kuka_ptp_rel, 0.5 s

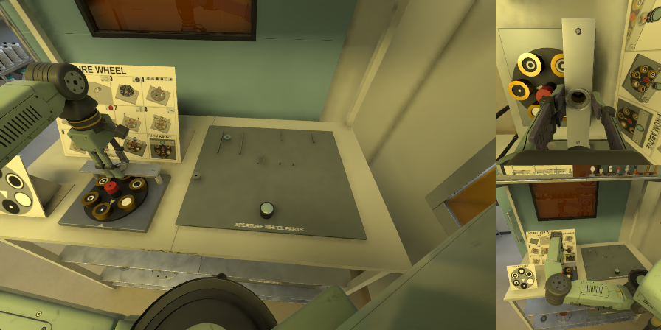R joints -60 104 84 94 75 95 88, 744 102 883, 0 0 -100, 83 -56 0, 43. Torso joints 581. Base. Camera 226 -38 1309, 59 -32 -74, -48 -88 0

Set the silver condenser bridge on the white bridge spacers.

PTP_REL {A1 -0.12, A2 -0.81, A3 0.76, A4 0.55, A5 0.84, A6 -0.80, A7 -0.17}
GRIP(33.2)
